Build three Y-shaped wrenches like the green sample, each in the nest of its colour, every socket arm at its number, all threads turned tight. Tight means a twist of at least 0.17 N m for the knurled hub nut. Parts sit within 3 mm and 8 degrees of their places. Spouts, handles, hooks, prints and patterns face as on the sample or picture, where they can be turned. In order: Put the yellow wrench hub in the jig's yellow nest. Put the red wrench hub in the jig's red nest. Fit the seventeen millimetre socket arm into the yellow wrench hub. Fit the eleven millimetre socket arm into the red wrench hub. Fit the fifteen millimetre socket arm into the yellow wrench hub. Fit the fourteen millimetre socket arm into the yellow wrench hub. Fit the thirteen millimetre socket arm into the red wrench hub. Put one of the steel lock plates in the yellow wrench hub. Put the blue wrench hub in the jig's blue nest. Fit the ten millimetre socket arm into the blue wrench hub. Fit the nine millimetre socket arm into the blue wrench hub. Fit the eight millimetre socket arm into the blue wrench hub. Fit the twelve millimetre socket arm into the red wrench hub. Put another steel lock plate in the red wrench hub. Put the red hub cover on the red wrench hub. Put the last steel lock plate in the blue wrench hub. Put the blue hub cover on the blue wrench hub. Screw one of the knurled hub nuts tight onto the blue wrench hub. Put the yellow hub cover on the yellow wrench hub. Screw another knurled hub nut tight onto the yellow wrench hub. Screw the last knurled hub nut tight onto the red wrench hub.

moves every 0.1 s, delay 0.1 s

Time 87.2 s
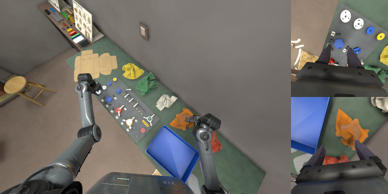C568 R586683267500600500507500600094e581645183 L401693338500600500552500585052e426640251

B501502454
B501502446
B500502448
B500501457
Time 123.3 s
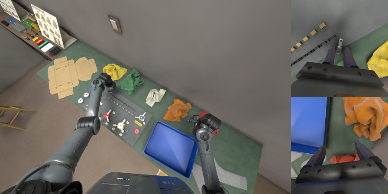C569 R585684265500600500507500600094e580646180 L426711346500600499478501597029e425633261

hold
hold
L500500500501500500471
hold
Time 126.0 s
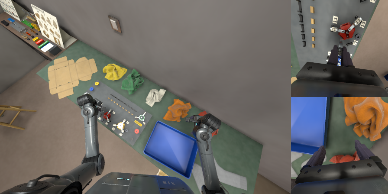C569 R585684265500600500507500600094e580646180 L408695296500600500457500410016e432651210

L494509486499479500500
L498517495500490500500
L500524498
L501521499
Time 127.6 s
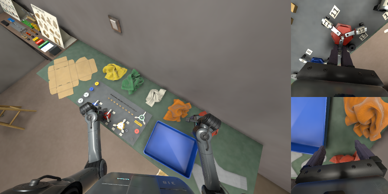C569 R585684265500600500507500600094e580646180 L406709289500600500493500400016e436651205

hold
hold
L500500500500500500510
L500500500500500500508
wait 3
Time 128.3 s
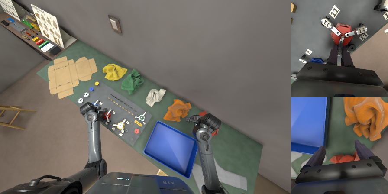C569 R585684265500600500507500600094e580646180 L406710289500600500493500400024e436651205

hold
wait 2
L499493501
L496485502500500500536
L485476508
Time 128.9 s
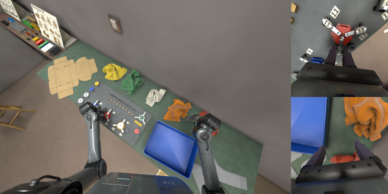C569 R585684265500600500507500600094e580646180 L405706289500600500493500400024e435651205

L474471516
L461477525
L452488530
L448495531500499500500
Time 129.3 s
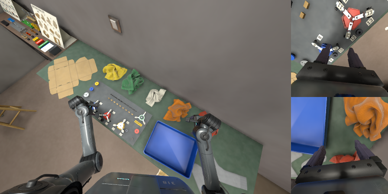C569 R585684265500600500507500600094e580646180 L392697297500600500493500400060e429651214

L447498531
L446500532
L446500532
L450500530
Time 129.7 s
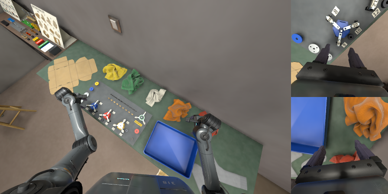C569 R585684265500600500507500600094e580646180 L368697311501600500494500400060e419645235

L455501526
L468507518
L482513511
L493515504
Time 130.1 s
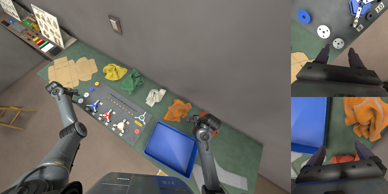C569 R584683263500600500507500600094e579645178 L351697321501600500493500400060e407633250

L499512501
L500507500
hold
hold
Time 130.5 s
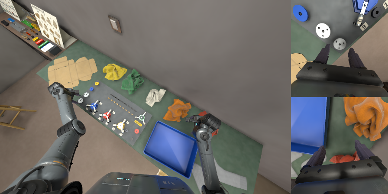C569 R585684265500600500507500600094e580646180 L350703322500600500494500400060e406632254

L500506500
L501511500
L501514500
L500515500
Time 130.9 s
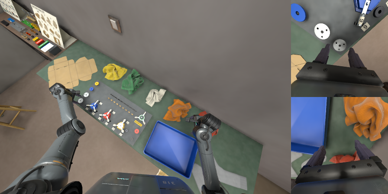C569 R585684265500600500507500600094e580646180 L350706322500600500494500400060e406632254

L500512500500501500500
L500508500
hold
hold
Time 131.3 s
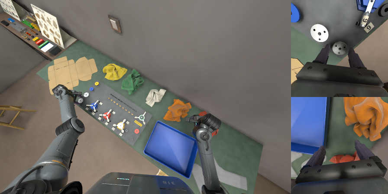C569 R585684265500600500507500600094e580646180 L350711322500600500493500400060e405630255

L500500500500500500460
L500500500500500500460
L500500500500500500460
L500500500500500500460
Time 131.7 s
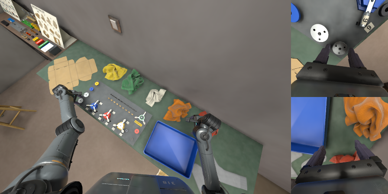C569 R585684265500600500507500600094e580646180 L350711322500600500493500400051e405630255

L500500500500500500460
L500500500500500500490
L500500500500500500490
L500500500500500500490
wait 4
L501493499
L503484498
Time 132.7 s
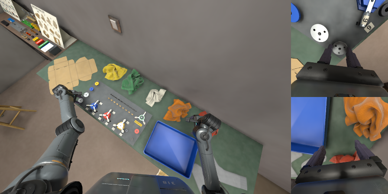C569 R585684265500600500507500600094e580646180 L350710322500600500493500400046e405630255

L513475493
L527469486
L542476478
L552487473
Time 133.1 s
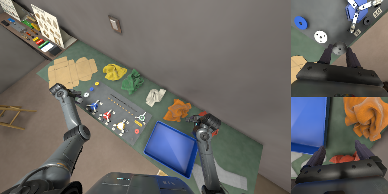C569 R584683263500600500507500600094e579645178 L358697317500600501492501400046e410636247

L556495471
L557499470499499500500
L557501470
L557501471
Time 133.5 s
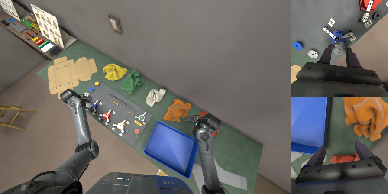C569 R585684265500600500507500600094e580646180 L383696305499600500494500400046e422648228

L557501471e519506457
L555501471500500499500e516503458
L547501475
L536502481
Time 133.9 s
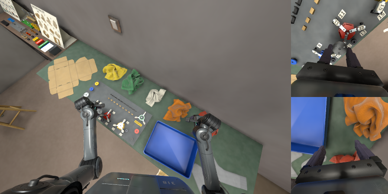C569 R585684265500600500507500600094e580646180 L407696292500600500494500400046e430651208

L521507490
L508513496
L502514499
L500512500
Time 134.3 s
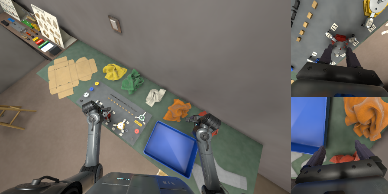C569 R585684265500600500507500600094e580646180 L415700288500600500494500400046e432651201

L500507500
hold
hold
hold
L500502501
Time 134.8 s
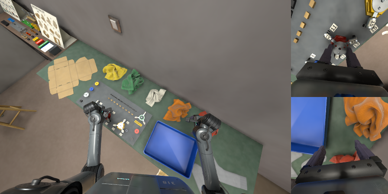C569 R585684265500600500507500600094e580646180 L415703288500600500494500400046e433651201

L500505501
L500507500
L500508500500501500500
L500508500
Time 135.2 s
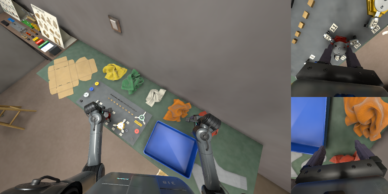C569 R585684265500600500507500600094e580646180 L415705288500600500493500400046e434651201

L500508500
L500505500
L500503500
hold
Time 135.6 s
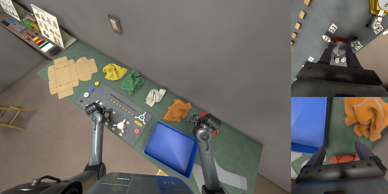C569 R585684265500600500507500600094e580646180 L415708288500600500493500400046e436651201

hold
L500500500500500500510
L500500500500500500506
hold
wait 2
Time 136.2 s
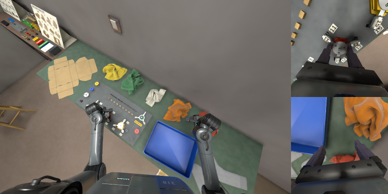C569 R585684265500600500507500600094e580646180 L415708288500600500493500400056e436651201

hold
hold
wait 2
L501494499
L503486498
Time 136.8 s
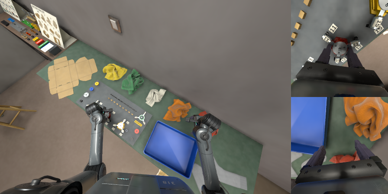C569 R585684265500600500507500600094e580646180 L415708288500600500493500400052e436651201

L513478493500503500500
L526474488500506500500
L539481481500508500500
L548490477500510500500
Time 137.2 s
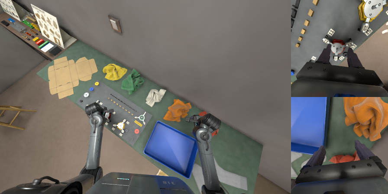C569 R585684265500600500507500600094e580646180 L422699285500600500488500401052e431650197

L553497475499512500500
L554500474499512499500
L554500474500512499500
L555500474500512499500
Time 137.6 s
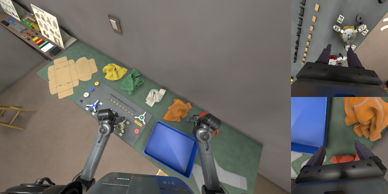C569 R585684265500600500507500600094e580646181 L444697274500600500472500404052e424647188

L554500475500512499500
L554500476500512500500
L550501477500511500500
L543502480500510499500
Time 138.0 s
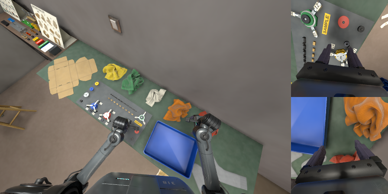C569 R585684265500600500507500600094e580646180 L468697263499600500455500411052e415646191

L531507486500507499500
L518513493500504499500
L508513498
L502511499
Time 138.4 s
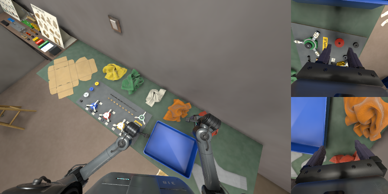C569 R585684265500600500507500600094e580646180 L482700256500600500445500417052e415647197

hold
L500502501
hold
hold
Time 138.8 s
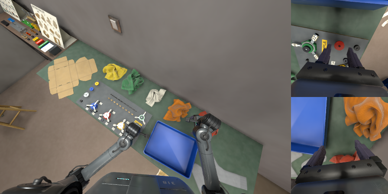C569 R585684265500600500507500600094e580646180 L483703256500600500445500417052e416647195

hold
L499505500
L499510500
L500514500
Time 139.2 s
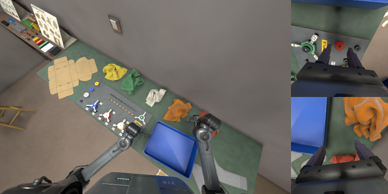C569 R585684265500600500507500600094e580646180 L482704256500600500445500417052e416647195

L500515501
L500512500
L500507500
L500503500
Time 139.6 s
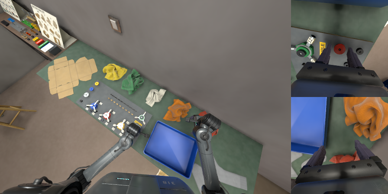C569 R585684265500600500507500600094e580646180 L482710256500600500445500417052e418648194

L500501500
L500500500500500500460
L500500500500500500460
L500500500500500500460
hold
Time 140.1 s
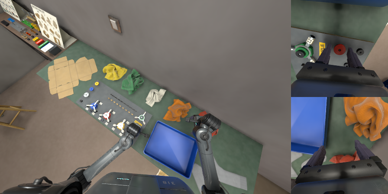C569 R585684265500600500507500600094e580646180 L482711256500600500445500417052e418648193

L500500500500500500460
L500500500500500500490
L500500500500500500490
L500500500500500500490
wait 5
L499493500
L496484502
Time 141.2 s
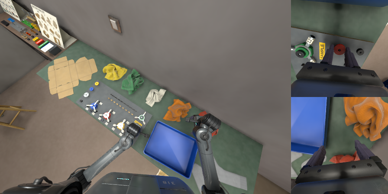C569 R585684265500600500507500600094e580646180 L482711256500600500445500417036e418648193

L485474508
L473469514
L459476519
L450486525
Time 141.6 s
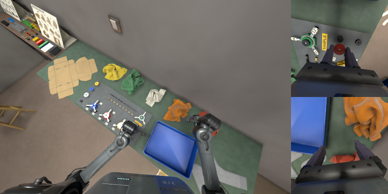C569 R585684265500600500507500600094e580646180 L476700260501600500445501417036e416647192

L445494527
L443499528
L443501528
L443501529
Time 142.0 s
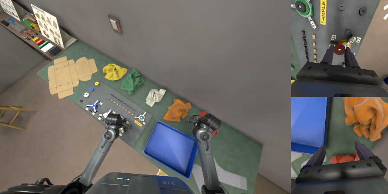C569 R585684265500600500507500600094e580646180 L449696272501600500445501417036e427647186

L443500529
L445500528
L453500524
L463502519
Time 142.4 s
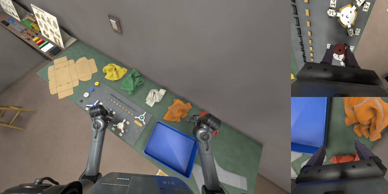C569 R585684265500600500507500600094e580646180 L427696283501600500445501417036e433650193

L478508511
L492513505
L499514501
L500512501
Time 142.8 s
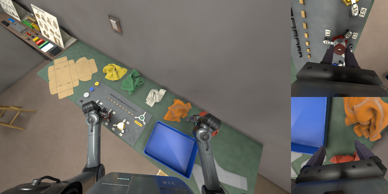C569 R585684265500600500507500600094e580646180 L416700288501600500445500417036e435651200

L500507500
hold
L500500500
hold
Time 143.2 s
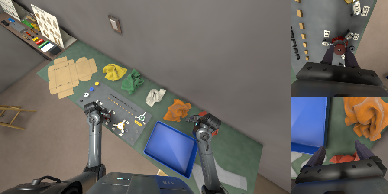C569 R585684265500600500507500600094e580646180 L416703288500600500445500417036e436651200

hold
L500502500
L500504500
L501506500
L500507500
L500507500
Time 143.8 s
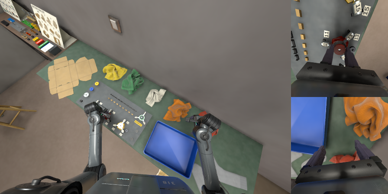C569 R585684265500600500507500600094e580646180 L416704288500600500445500417036e436651200

L500507501
L500505500
L500502500
L500501500
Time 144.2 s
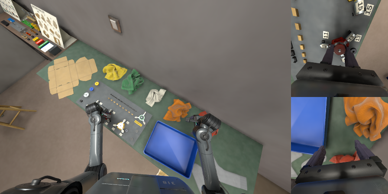C569 R585684265500600500507500600094e580646180 L416707288500600500445500417036e437651201

hold
hold
L500500500500500500510
L500500500500500500508
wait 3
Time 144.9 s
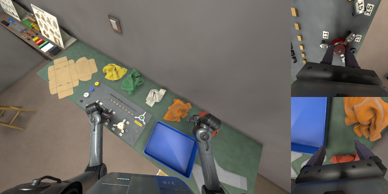C569 R585684265500600500507500600094e580646180 L416707288500600500445500417045e437651201

hold
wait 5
Le503500499
hold
Le505500500
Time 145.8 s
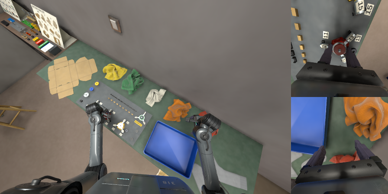C569 R585684265500600500507500600094e580646180 L416707288500600500445500417044e437651201

L500499500
L499494500e504500500
L497487499e503500501
L488477496e503500501
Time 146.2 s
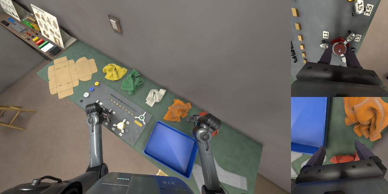C569 R585684265500600500507500600094e580646180 L416706288500600500445500417044e439651200

L476469493e504500504
L460472489e504500508
L448481485e502501512
L443490483e498501515
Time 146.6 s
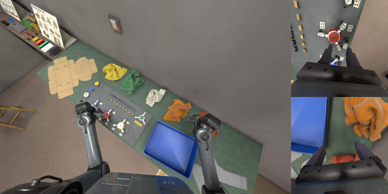C569 R585684265500600500507500600094e580646180 L402694284500600501445501417044e441651204

L441497482e492501516
L440500482e487501518
L440500483e482500519
L440500483e479499522
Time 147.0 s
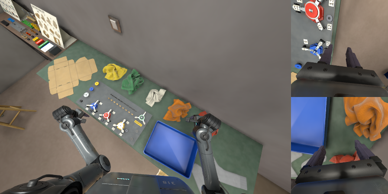C569 R585684265500600500507500600094e580646180 L376692276501600501445501417044e436651212

L439500483e476497525
L440500483e471495525
L441500483e464493519
L441500482e459491511
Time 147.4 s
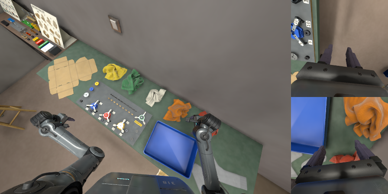C569 R585684265500600500507500600094e580646180 L353693269501600500445501417044e428650221

L441500482e456489506
L444499484e456487503
L450499486e459485501
L464499490e470487500
